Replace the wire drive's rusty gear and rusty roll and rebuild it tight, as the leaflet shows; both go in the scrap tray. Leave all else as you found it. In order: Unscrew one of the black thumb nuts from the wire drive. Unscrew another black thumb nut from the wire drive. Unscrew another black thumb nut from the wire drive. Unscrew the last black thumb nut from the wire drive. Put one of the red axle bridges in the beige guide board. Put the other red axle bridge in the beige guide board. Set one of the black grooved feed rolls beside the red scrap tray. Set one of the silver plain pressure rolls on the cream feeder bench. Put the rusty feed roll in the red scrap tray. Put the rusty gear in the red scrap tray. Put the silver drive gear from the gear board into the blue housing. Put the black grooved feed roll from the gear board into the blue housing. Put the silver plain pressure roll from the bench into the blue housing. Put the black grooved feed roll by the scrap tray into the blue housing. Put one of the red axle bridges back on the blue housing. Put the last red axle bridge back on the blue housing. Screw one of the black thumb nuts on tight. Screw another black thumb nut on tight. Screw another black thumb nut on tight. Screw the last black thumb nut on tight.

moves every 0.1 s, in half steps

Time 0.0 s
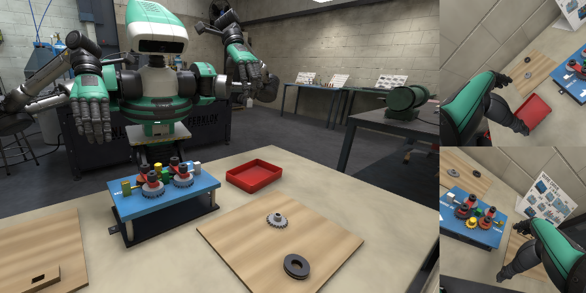C521 R427543378499600500545501411096t515488623i521606624m504606625r487607622l472604602e345541402 L513521415499600501454499589096t515512623i521394624m504394625r487393622l472396602e551525482

hold
Rm500498500
Ri498500500m500481499r500489501l500498501
Ri496500500m500456485r500458494l502476507
Ri495500500m502445462r502437467l506446496
Rm502459456r503450448l507439468
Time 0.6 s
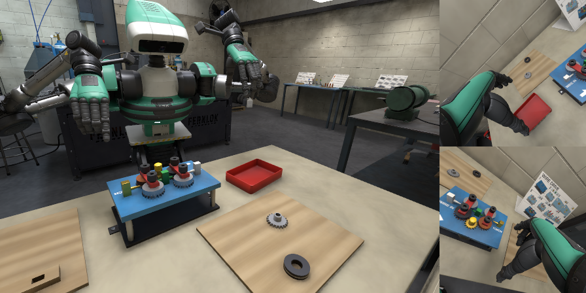C521 R427543378499600500545501411076t515488623i517605624m505552599r488550602l476562605e345541402 L513521415499600501454499589096t515512623i521394624m504394625r487393622l472396602e551525482

Ri498500500m502483469l505462455
Rl501489465
Rm500499494l500500486
Rm500500496r500500495l501500495
Rl501501496 B499500504
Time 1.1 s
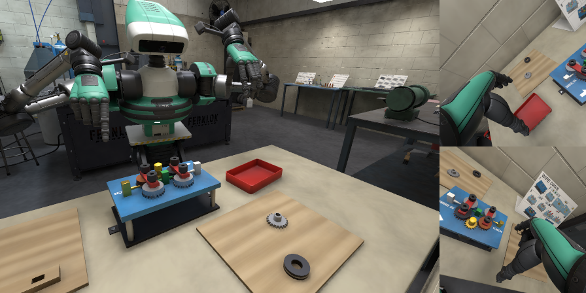C521 R427543378499600500545501411072t515488623i515605624m506543575r490540568l479538562e345541402 L514521415499600501454499589096t515512623i521394624m504394625r487393622l472396602e551525482

Rr500501497l500501497 B498501515
B495501530
B493501543
B491502555
B490502565
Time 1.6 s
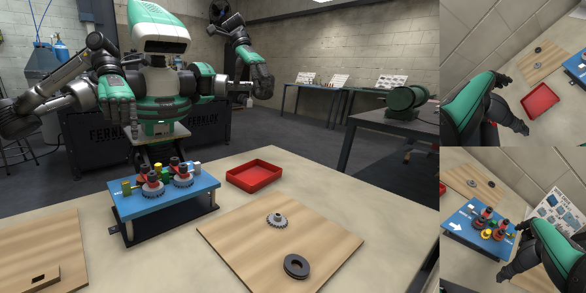C521 R444543383499600500558501419072t515488623i515605624m506544575r490541566l479539559e357541395 L524521431499600501441499581096t515512623i521394624m504394625r487393622l472396602e551525500

B488502571
B488502573
B488502572
B489502569
B490502561
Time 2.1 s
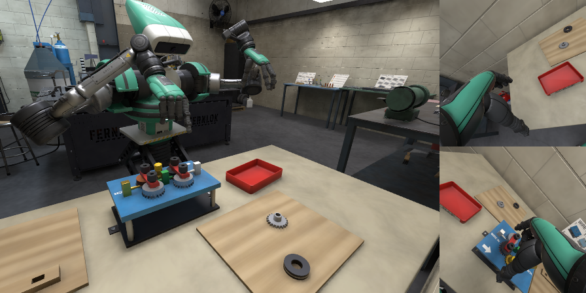C521 R471543396499600500577501436072t515488623i515605624m506544575r490541566l479539559e383541386 L535521464499600500422499563096t515512623i521394624m504394625r487393622l472396602e544525538

B492501551
L500500498 B494501538
B496501523
R500500498
hold
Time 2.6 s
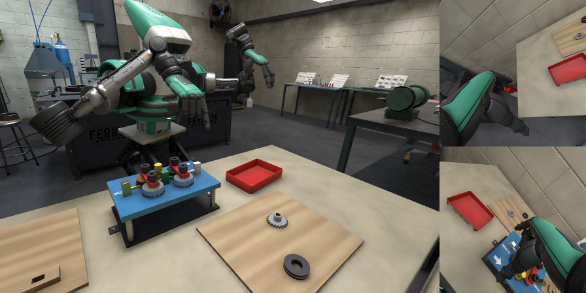C521 R479543403499600500583501444072t515488623i515605624m506544575r490541566l479539559e396541384 L538521477499600500417499555096t515512623i521394624m504394625r487393622l472396602e537525554

hold
hold
hold
R495506489500536502500t500501500i500499500e499476494 L498506514e498496522
R489516475498570502500t500506502i500494502e505456491 L497512525e495490543
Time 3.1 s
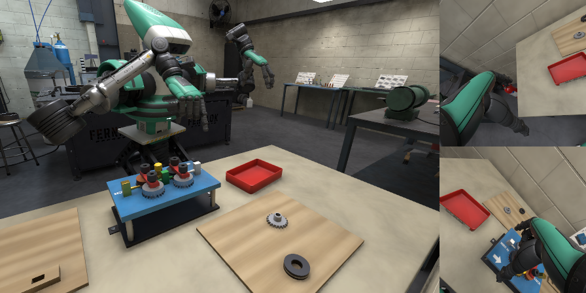C521 R479544401498600501572501430070t515489623i515604624m506544575r490541566l479539559e396539384 L537522478499600500417499555096t515512623i521394624m504394625r487393622l472396602e537525556

R487516471498576500500t500512501i500489501e511456493 L495514531e491490549
R489514475498566500500t500515501i500485501e511456493 L495512529e491494545
R489514477498560500500i500488500e508438495 L495512527e491496543
R489512477498558500500t500510500i500490500e502418498 L497512527e489494544
R489512477500560500500t500512500i500488500e504412502 L495514529e487496546
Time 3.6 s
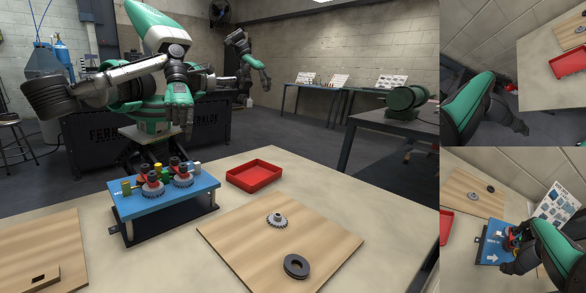C521 R476548394499600500520500402043t515507625i515585626m506544575r490541566l479539559e398524382 L536526486499600500417499555096t515512623i521394624m504394625r487393622l472396602e534523568

R489512475500560500500t500512500i500489500e511416507 L495514531e485498548
R487514473500566502500t500510500i500489500e517418512 L496516535e480496553
R485516470498580502500t500509500i500495500e528416517 L495520541500500500500e474500557
R484520464498592500500t500508500i500495500e536422520 L493524545e473510561
R484520462498596500500t500502499i500494499r500500499e541436522 L493524545e468508560
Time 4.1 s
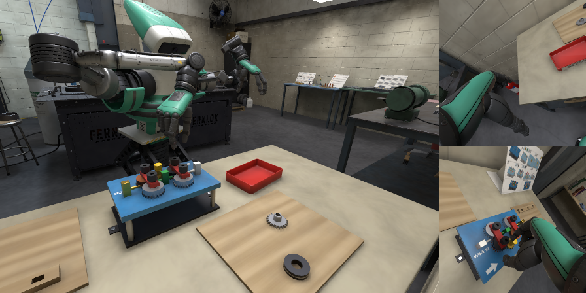C521 R472553387499600501450500413021t515522625i516572626m506544574r490541566l479539559e403502386 L534531496500600500417500555096t515512623i521394624m504394625r487393622l472396602e528523582

R484520462498596500500t501519495i502476494m500500498r500500498l500500498e542454519 L495520543
R484518466498590502500t500501500i500498500m500500499r500499500l501500500e538472514 L494516537500500500500
R487516473498572502500t502519495i502485495m500500498r500500499l501500499e527484509 L495512527
R492508485500538500500t499493502i498511503m500500501r500500501l500500501
hold
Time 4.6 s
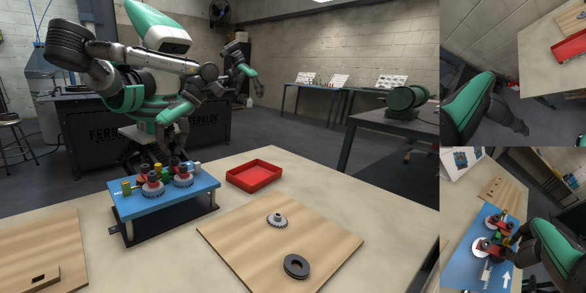C521 R469556380499600501410499457005t516532623i516562624m506544573r490540566l479539559e411495389 L533534503500600500417500556096t515512623i521394624m504394625r487393622l472396602e521523594

Ri498512503l500500501
Rt500495501
hold
hold
L500500502
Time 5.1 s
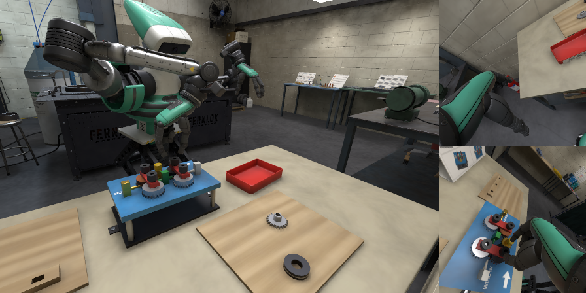C521 R469557380499600501410499456017t515524625i515569626m506544574r490540566l479539559e411495389 L533534503500600500417500556096t515512623i521394624m504394625r487393622l472396602e521523593

hold
L498498502
hold
hold
R502516504500500498500 L500500500
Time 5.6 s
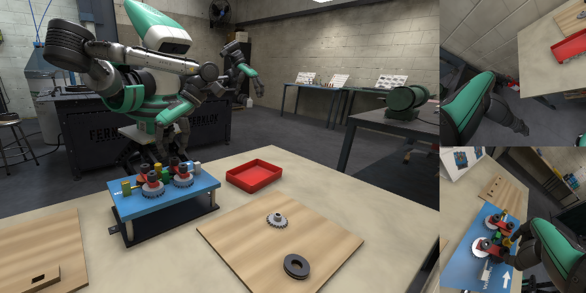C521 R469557380499600501410500456017t515524625i515569626m506544574r490540566l479539559e411495389 L533534503500600500417500556096t515512623i521394624m504394625r487393622l472396602e521523594

R505532508
R503532506502500498500
R500522502
R498512500500500500500
hold
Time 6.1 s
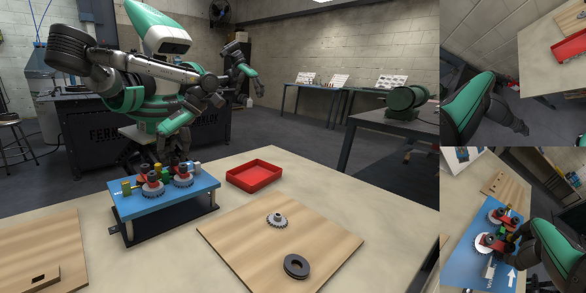C521 R470563381500600501410501456018t515524625i515569626m506544574r490540566l479539559e411498388 L533534503500600500417500556096t515512623i521394624m504394625r487393622l472396602e521523594

hold
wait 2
Rt500505500i500496500
Rt500507500i500494500
Ri500494500
Rt500501500i501493500
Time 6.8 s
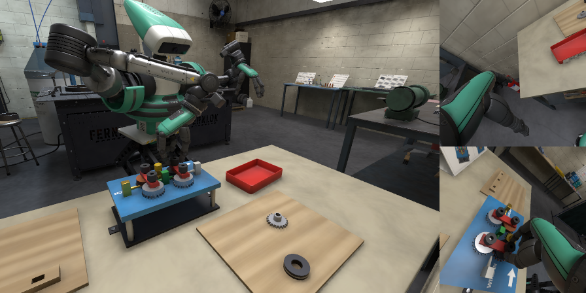C521 R470563381500600501410501456011t515528625i515564626m506544574r490540566l479539559e412497388 L533534503500600500417500556096t515512623i521394624m504394625r487393622l472396602e521523594

Ri501493500
Rt501507498i501494498
Rt501516496i501488496m500500497r500500497l500501498
Rt502523493i503482493l501500497
Rt502523493i503481493m500500497r500500497l501500497
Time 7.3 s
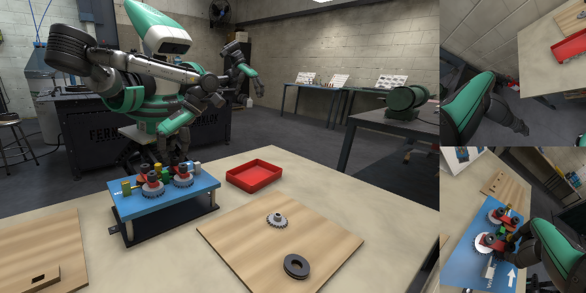C521 R470563381500600501410501456009t515529625i515562626m506544572r490540564l479539557e412497388 L533534503500600500417500556096t515512623i521394624m504394625r487393622l472396602e521523594

Rt502523492i504480492m500500497r500500497l501500498
Rm500500497r500500497l500500498
Rm500500497r500500497l500500498
Rt502522493m500500497r500500497l500500498
R500498498500492500500
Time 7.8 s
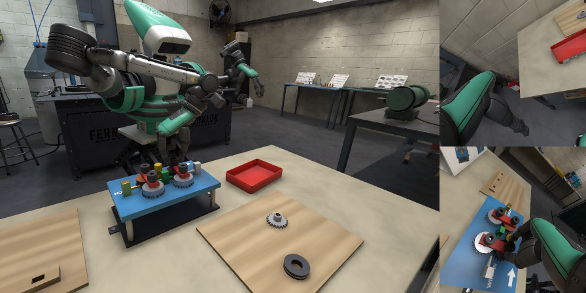C521 R470563381500600501410500456008t515530625i517562626m506544567r491540559l479539554e412497388 L533534503500600500417500556096t515512623i521394624m504394625r487393622l472396602e521523594

R500498498500454498500t503522493m500500497r500501497l500501498
R500500498500414498500e451498497
R500500498500392498500t505522493m500500497l500501498
R500498500500388500500m500501498r499501499l500501499
R502500502500388500500e400554491
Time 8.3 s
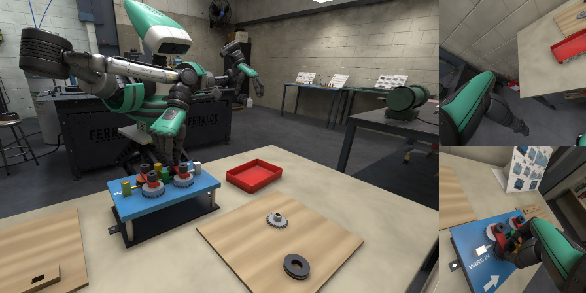C521 R470563381500600502473502404008t515530625i517562626m506545563r490541557l478541551e397500387 L533534503500600500417500556096t515512623i521394624m504394625r487393622l472396602e521523594

R502500502500388498500e391584496
R502500502500388498500r500502499l500501499
R502500502500388498500
R502500504500388498500
R500500504500388498500
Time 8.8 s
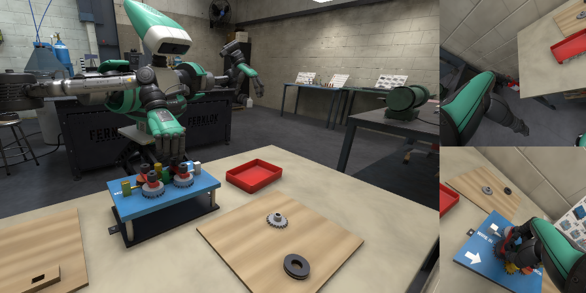C521 R470563380500600501569501427008t514531624i517563626m506545563r490543556l478542551e370522389 L533534503500600500417500556096t515512623i521394624m504394625r487393622l472396602e521523594

R500500504500388500500t506521493
R500500504502390500500
R500500504502392498500
R500500504502394498500
R501498506502392500500
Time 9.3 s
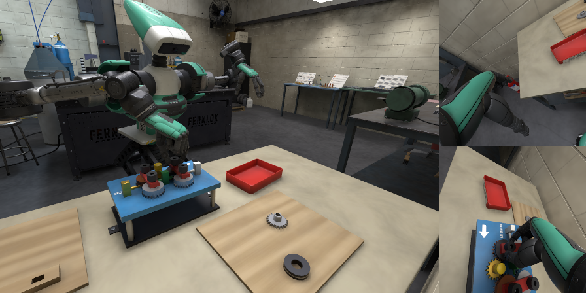C521 R470563380500600500598500518008t515531624i517563626m506545563r490543556l478542551e365527392 L533534503500600500417500555096t515512623i521394624m504394625r487393622l472396602e521523594

R499498506502388500500
R498498504502386500500
R498498504502386500500
R498498504500386500500t506521493
R498498504500388500500e604460480
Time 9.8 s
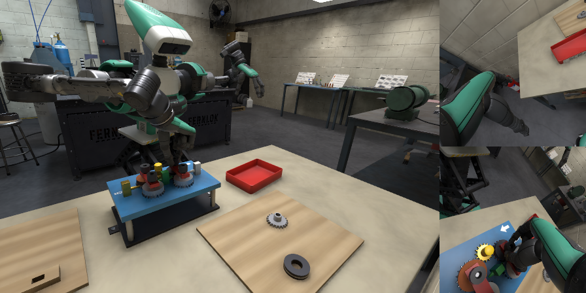C521 R470563380502600501545499589008t515531625i517563626m506545563r490543556l478542551e385515385 L534534503500600500417500555096t515512623i521394624m504394625r487393622l472396602e521523594

R496498502500388502500
R496498502500388502500e596470497
R496498500498386502500
R496498500498390502500e573478508
R496498500498426502500
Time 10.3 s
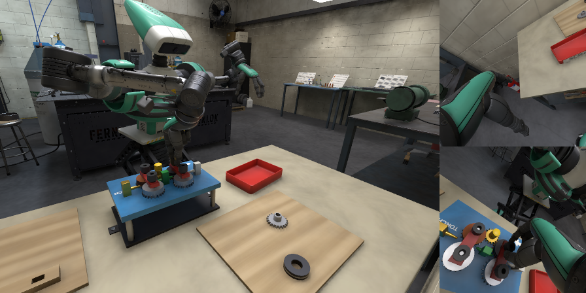C521 R471563381501600502441499580009t517530625i517563626m506545563r490543556l478542551e408509384 L534534503500600500417500555096t515512623i521394624m504394625r487393622l472396602e521523594

R496498498500470502500
hold
hold
R496498498498508500500t503518494i501482493
R496498498498520500500t501508498i500492498
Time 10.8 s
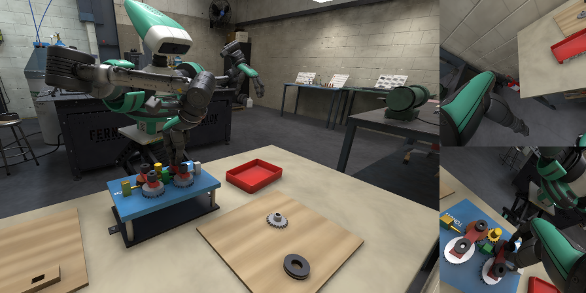C521 R470563381501600501438499579009t517530625i516563625m506545563r490543556l478542551e411508384 L534534503500600500417500556096t515512623i521394624m504394625r487393622l472396602e521523594

R496498498498556500500t501500500i501500500e468500498
R498500498498592500500t501499500i502501500
R498500498500610500500t502499500i501502500
R498498498500612500500t501498500i500502500
R500498500500614498500t500496500i500504500m500500501
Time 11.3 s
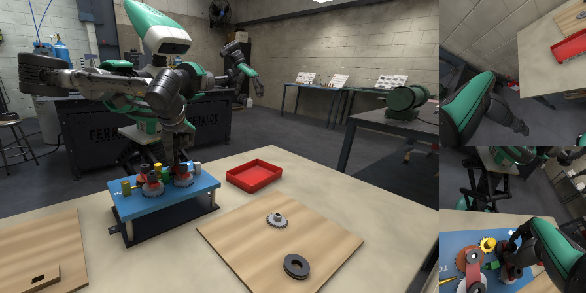C521 R470563380500600500517500599013t517527625i517566626m506545563r490543556l478542551e395511384 L533534503500600500417500556096t515512623i521394624m504394625r487393622l472396602e521523594

R500498500500614498500t499496500i499505500m500499505r500499502l500499501
R500498500502614498500t498497500i498503500m500500506r500498506l501498505
R500496502502614498500m500500506r500498504l500498504
R500498502500614498500m500500506r500498506l501498506
R502498502500614498500m500500502r500499505
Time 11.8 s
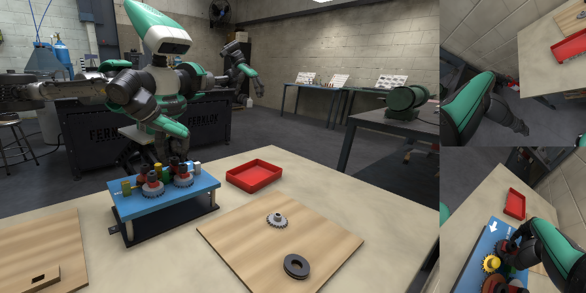C521 R469563380499600500593501536018t515524625i515570626m506544572r490540562l479539557e371522389 L533534503500600500417500556096t515512623i521394624m504394625r487393622l472396602e521523594

R502498502500612496500m500500502l501500504
R502496502500608496500m500500502l500500502
R502496502500608498500m500500502r500500501
R502498500500608498500
R502498500498610498500m500500501
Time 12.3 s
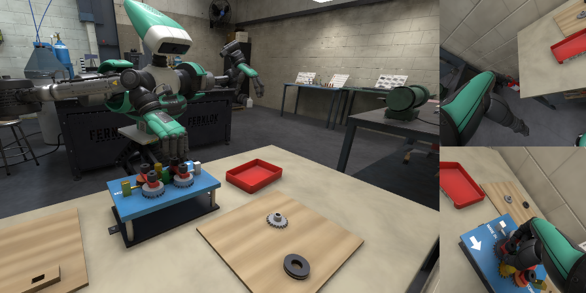C521 R469563380499600501582502443018t515524625i515570626m506544574r490540566l479539559e365526393 L533534503500600500417500556096t515512623i521394624m504394625r487393622l472396602e521523594

R502496502498612498500
R504496502498612498500e583444465 Le502500500
R504498500498612498500
R502496498498614500500e608428476
R502500502500612500500
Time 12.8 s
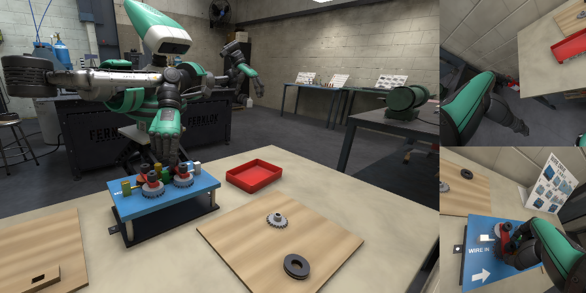C521 R470563381500600501494501400018t515524625i515570626m506544574r490540566l479539559e386513385 L533534503500600500417500556096t515512623i521394624m504394625r487393622l472396602e521523594

R502496500498612500500e606452494
R500500502500612500500e599460503
R500500502500612502500e586458511
R500498500500610502500e572464514
R502496500498576500500
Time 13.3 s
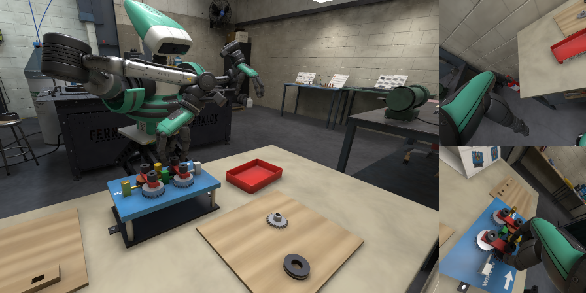C521 R470563381500600501413500450018t515524625i515570626m506544574r490540566l479539559e409502386 L534534503500600500417500555096t515512623i521394624m504394625r487393622l472396602e521523594

R502498500498534500500
hold
hold
Rt500504499i500496499
Rt500507500i500493500
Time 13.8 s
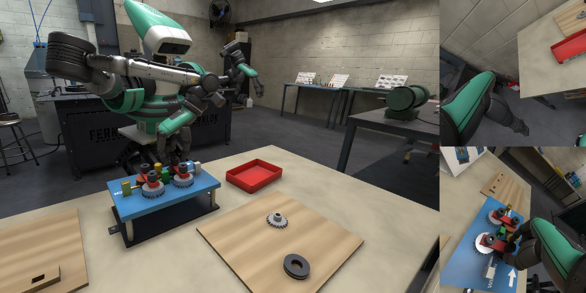C521 R470563381500600501410500456017t515524625i515569626m506544574r490540566l479539559e411501386 L533534503500600500417500556096t515512623i521394624m504394625r487393622l472396602e521523594

Ri500494500
Rt500504500i500495500
Rt500502499i500496499
Rt500510497i501489497m500500498r500500499l500501499
Rt501517494i503482494m500500497r500500497l501500497
Rt502520493i504480492m500500497l501501497
Rt502520493i504480492m500500497r500500497
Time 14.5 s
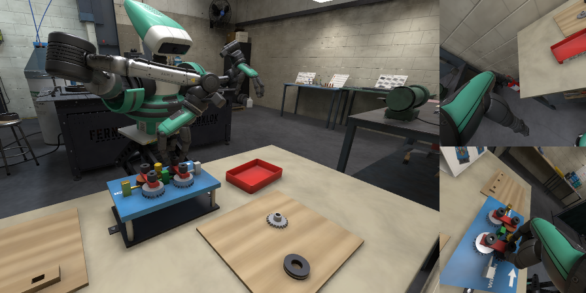C521 R470563381500600501410500456008t515530624i516563625m507544571r490540563l479540557e411501386 L533534503500600500417500556096t515512623i521394624m504394625r487393622l472396602e521523594

Ri503480493m500500497r500500497l501500498
R500498500m500500497l500500498
Rm500500497r500500497l500500498
hold
Rm500500497r500501497l500501498
hold
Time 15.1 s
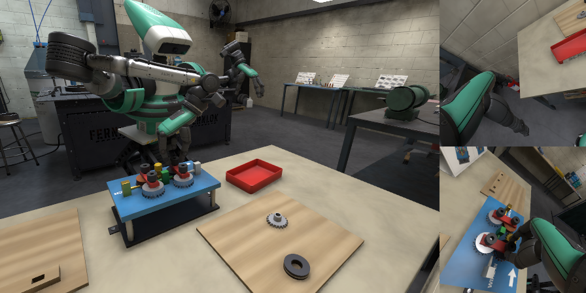C521 R470563381500600501410500456008t515531624i516563626m507544567r490540559l479540554e411501386 L533534503500600500417500556096t515512623i521394624m504394625r487393622l472396602e521523594

R498498500502482500500m500500497l500501498
R498498500502440500500t503520494r499501499
R498498500500404498500e441500497
R498498500500390498500
R498498500500390500500m500501499r500501499l500501499
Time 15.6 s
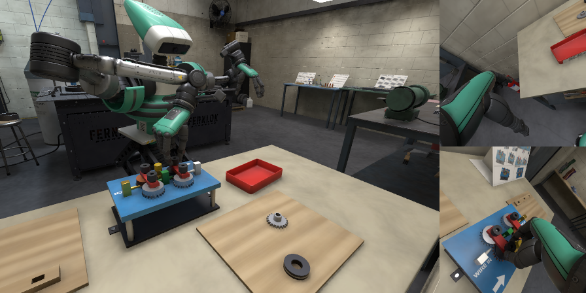C521 R470563381500600501450501413008t516530624i516563625m507544564r490542557l478541552e400502386 L533534503500600500417500556096t515512623i521394624m504394625r487393622l472396602e521523594

R500500500500388500500e400540501
R500500500500388500500
R500498502500388498500
R500500502500388498500
R500500500500388500500
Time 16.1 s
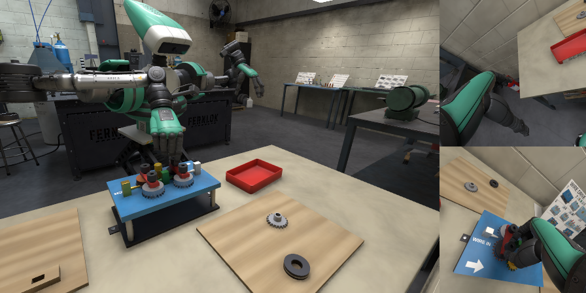C521 R470563381499600501549501413008t517531624i516563626m507545563r490542556l478542551e373519388 L533534503500600500417500556096t515512623i521394624m504394625r487393622l472396602e521523594

R500500502500388500500
R500500502502390498500
R498500502502392498500
R498498500502394500500
R500498500500392500500
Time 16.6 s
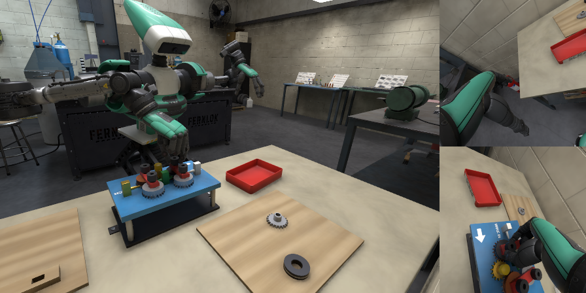C521 R470563380499600500600501494008t516531624i516563626m507545563r490542556l478542551e364527393 L533534503500600500417500555096t515512623i521394624m504394625r487393622l472396602e521523594

R500498502500390500500t501518493i503479492r500501500
R498498502502388500500
R500498502502388500500
R500498502500388498500
R498498500500386498500e598450479
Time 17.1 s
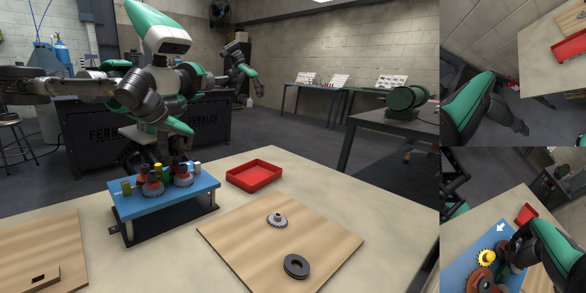C521 R470563380500600500566500575009t516530624i515563625m507545563r490543556l478542551e381517386 L534534503500600500417500555096t515512623i521394624m504394625r487393622l472396602e521523594

R498498500500386500500
R500498500500388500500
R500498500500388500500
R500498500498388500500e583476505
R500498500498398502500
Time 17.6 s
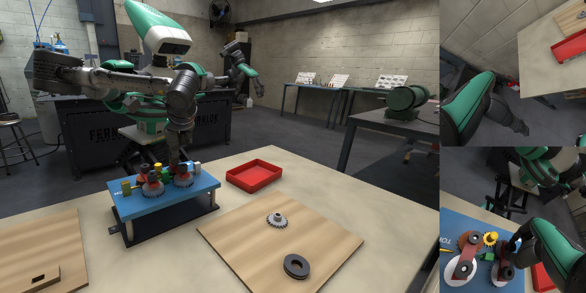C521 R470563381502600501459500591009t516531624i516563625m507545563r490543556l478542551e406509384 L533534503500600500417500556096t515512623i521394624m504394625r487393622l472396602e521523594

R500496500498438502500e539482508
hold
R498498500
hold
R500498500500502500500t500514496i502486495
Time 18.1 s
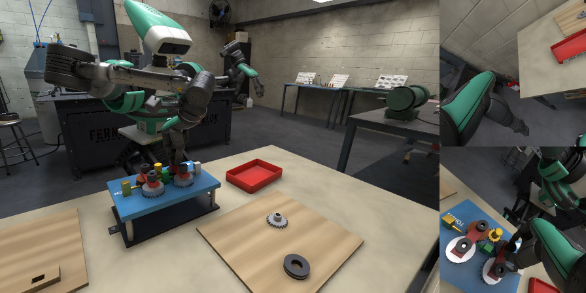C521 R470563381501600501435500576009t517530624i516563625m507545563r490543556l478542551e411507385 L533534503500600500417500555096t515512623i521394624m504394625r487393622l472396602e521523594

R500498500500508500500t500504499i501496499
R498498500500522500500t500499500i500501500
R498498500500558500500t500499500i500501500
R498500500498592500500t501499500i500502500e443510494
R498500500500608500500t501498500i500502500
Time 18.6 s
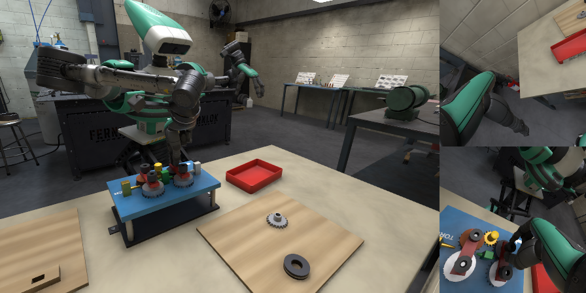C521 R470563381500600500470500595012t516528624i515565626m507545563r490543556l478542551e404508384 L534534503500600500417500556096t515512623i521394624m504394625r487393622l472396602e521523594

R498498500500612498500t500496500i500504500m500499502r500499502l500499501
R498498500500612498500t499496500m500499506r500497503l500498504
R500498500500612498500t499498500m500498507r500497504l501497504
R500500500500612498500m500499507r500499506l501499505
R500500500500612498500t499500500m500500506
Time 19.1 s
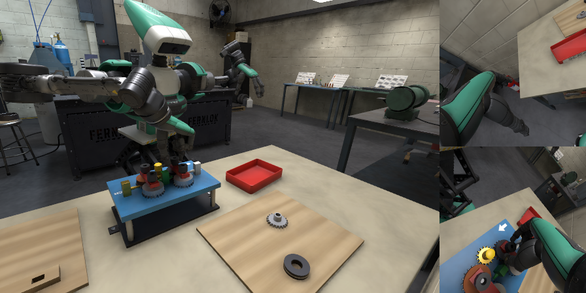C521 R470563380499600500566501575017t516524624i516569626m507543570r490540561l479539555e379517386 L533534503500600500417500556096t515512623i521394624m504394625r487393622l472396602e521523594

R500498502500610498500m499501503r500499503l500500503
R500498502500610498500m499500502r500500502
R500498502500610498500m500500501r500500502l500500502
R500498502500608498500m500500501
R500498500498606498500
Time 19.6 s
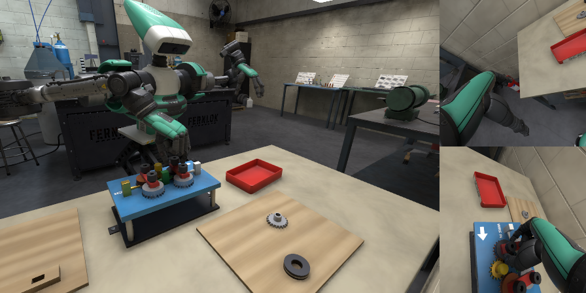C521 R470563381499600501599501485017t515524624i516570626m506543574r490540565l478539559e364527393 L533534503500600500417500556096t515512623i521394624m504394625r487393622l472396602e521523594

R502500500498606500500
R502500500498608500500
R502498500498610500500
R502498500498612500500e583440465 Le502500500
R502498502498612500500
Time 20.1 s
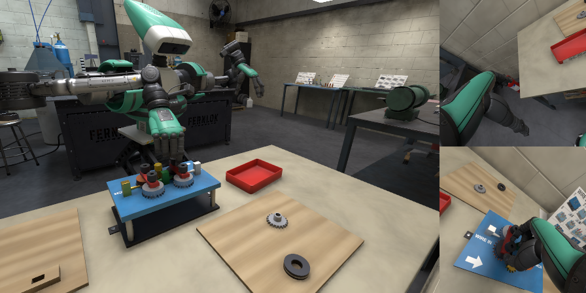C521 R470563381500600503541502409017t515524624i516570626m506543574r490540566l478540559e375519387 L533534503500600500417500555096t515512623i521394624m504394625r487393622l472396602e521523594

R500496500496612502500e610424478
R500500500498610504500
R500498498498612502500e608452496
R500500500500612502500e599464503
R500500502500610504500e584460511
